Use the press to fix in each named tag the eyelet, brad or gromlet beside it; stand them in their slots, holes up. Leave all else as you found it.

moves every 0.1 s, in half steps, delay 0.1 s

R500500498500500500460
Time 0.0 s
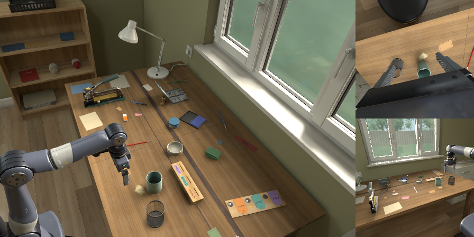C542 R450739428500600501452499588110e376684387

R506502502502498498460
R516504509504496494460
R531508515509494488460
R545512522513492483468
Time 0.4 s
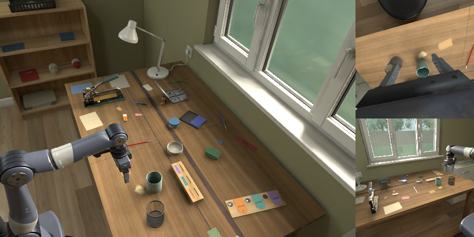C542 R454740430505600504449499586080e377684387

R555514526515490479500
R559514529517488475500
R563516531519486475500
R563514533519486475500
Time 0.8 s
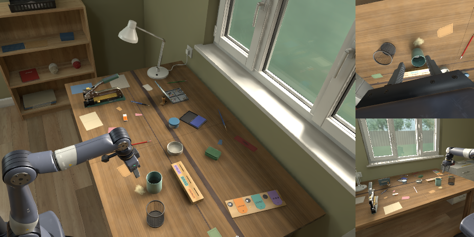C542 R468744437522596519441497580057e379685388

R565516533517486473500
R563514533517488473500
R559512531517488477500
R549510526515488479500
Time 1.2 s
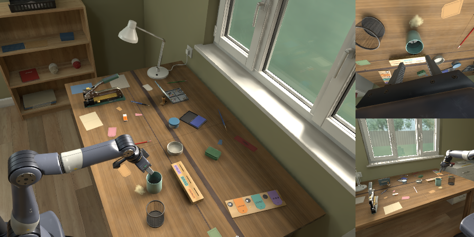C542 R480747444535588532434499575057e383686389

R537508518513492485500
R524504511509496488500
R512500507
R504498502502498498500
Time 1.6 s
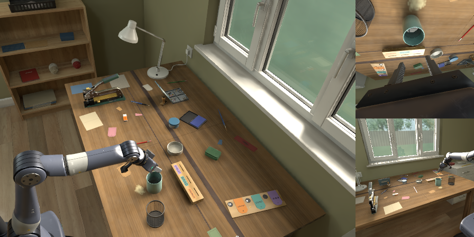C542 R486748447541583539431500572057e386687390

hold
hold
R498500500
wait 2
R498498500
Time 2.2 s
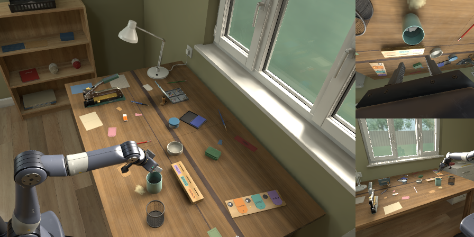C542 R486748447540583539431500572057e386687390

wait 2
R498498498
R498496498
R498490498e498492500
R500482498e500482500
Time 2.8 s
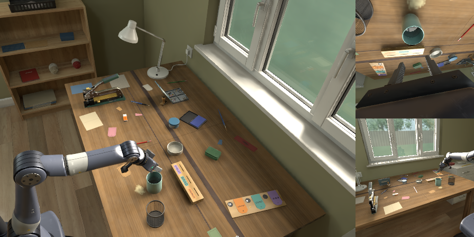C542 R486747447540583539431500572057e385686390

R500474498e500472500
R500468500e500466500
R498460500e498460500
R498454498e498458500
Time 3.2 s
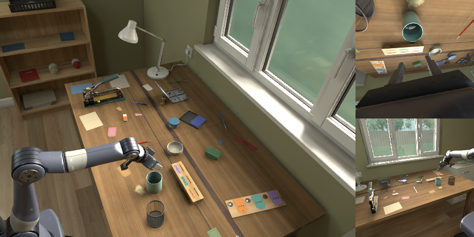C542 R486740447540583539431500572057e386679390

R500446498e498458498
R500448498e498458500
R498456500e498458500
R498460500e498458500
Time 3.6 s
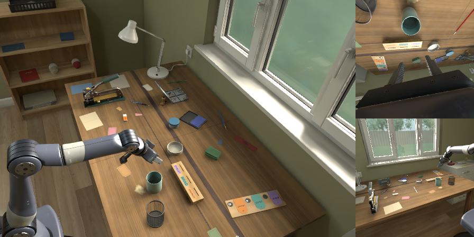C542 R486730447540583539431500572057e385670390

R500458500e500458500
R500456498e500458500
R500456498e498458500
R498460498e498458500
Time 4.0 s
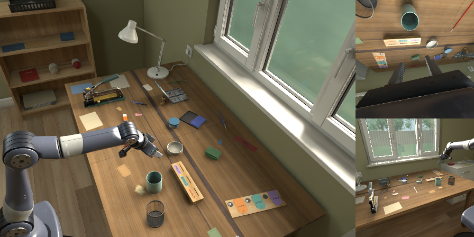C542 R486721447540583539431500572057e385661390

R498458498e498458500
R500458498e500458500
R500456500e500458500
R500456500e500458500
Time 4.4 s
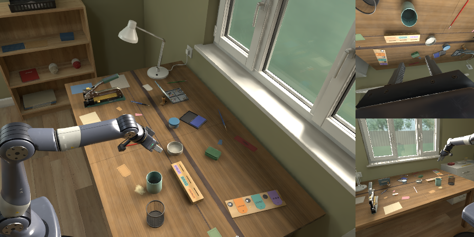C542 R486713447540583539431500572057e385651390

R498456498e498458500
R498458498e498458500
R498458498e498458500
R500460500e500458500
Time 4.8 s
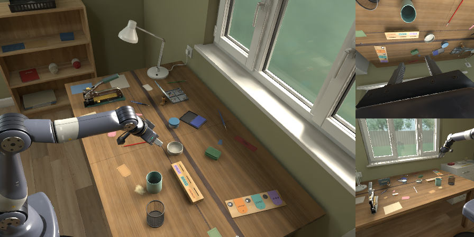C542 R486702447540583539431500572057e385643390

R500456500e500456500
R500456498e498458500
R498456498e498460500
R498458498e498460500
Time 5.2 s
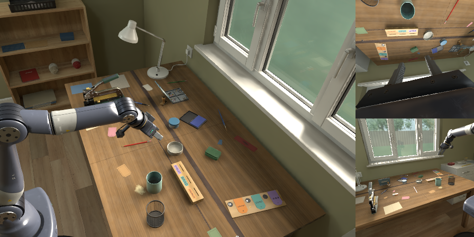C542 R486694447540583539431500572057e385633390

R500460498e500458500
R500458498e500458500
R498460500e498458500
R498456500e498458500
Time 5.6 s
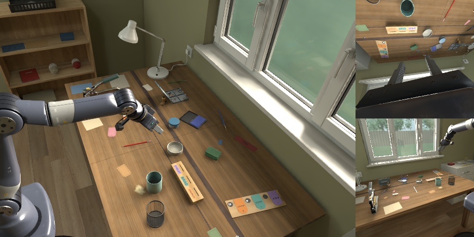C542 R486685447540583539431500572057e385624390

R500456498e498458500
R500460498e500458500
R498468498e500458500
R498476498e500466500
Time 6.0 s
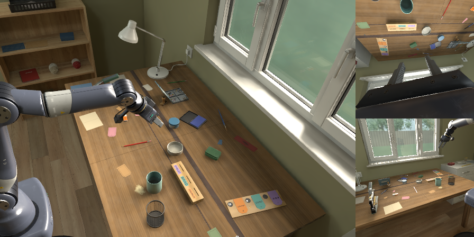C542 R486676447540583539431500572057e385615390

R500484498e500480500
hold
hold
hold
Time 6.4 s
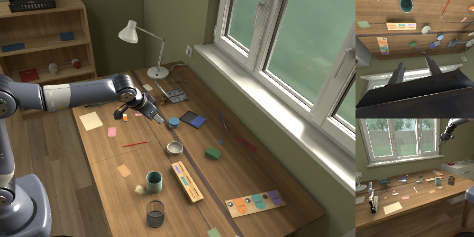C542 R486674447540583539431500572057e386613390

R498496500
hold
R498498498500500500540
R499510488498496500540
R499524474496490502540
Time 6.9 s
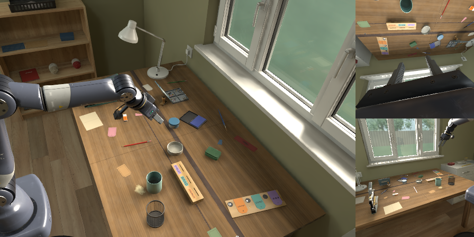C542 R486675446540583539430500571072e386613389

R498544460494484506538
R498560446492478508500
R497570438490474508500
R497574434488474507500
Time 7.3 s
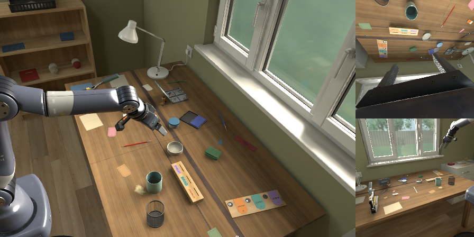C542 R486687436530587539420501559108e390614388

R495578430488472507500
R497576430488472509500
R497568436488474507500
R496556448490478506500
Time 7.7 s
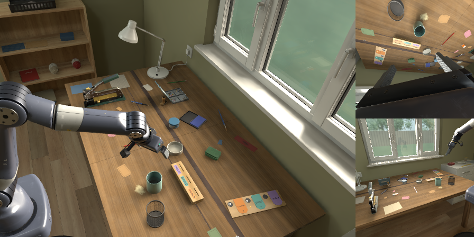C542 R486704421517592536409501542110e398617385

R496540462492486506500
R499524478496492504500
R499510488
R498504494498498500500
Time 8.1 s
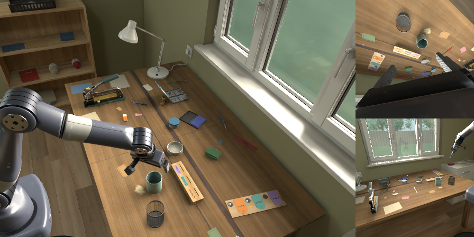C542 R485710416512593534406500534110e402619384

R498500496
hold
hold
hold
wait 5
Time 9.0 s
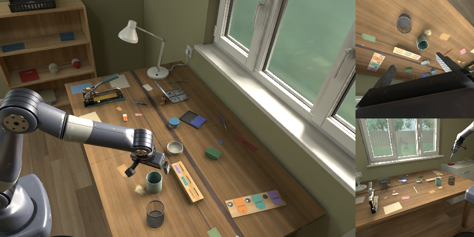C542 R485711415512594533406500534110e402619384

R506508490498506502500
R513522481496514504500
R519540469494522506500
R524552459492530510500
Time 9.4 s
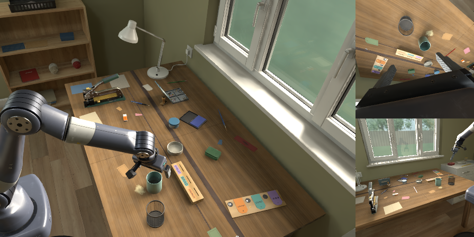C542 R488715411512595529410499543110e406621384

R530558453492536510500
R534564449490538510500
R534566447487538511500
R534566447487540511500
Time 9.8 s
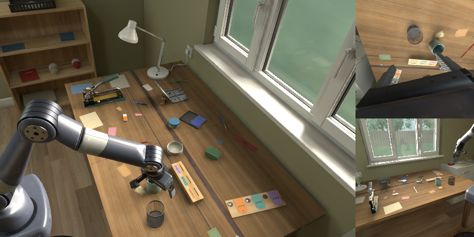C542 R495729401511598518426495567110e417629383

R532564447490540510500
R532566447490538510500
R532566449487538511500
R530562451487538511500
